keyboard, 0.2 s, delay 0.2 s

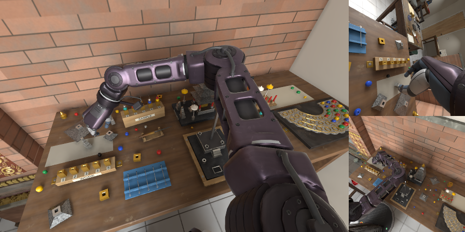R -239 395 332, -27 92 27, -59 7 -81, 13, tips 13 21 104, 13 57 105, 5 36 62, -8 34 55, -18 33 50. Base. Head -37 45. Camera 1334, 0 71 71, 100 0 0

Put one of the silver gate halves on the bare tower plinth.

> a32 f22 w8 k1 q3 j2
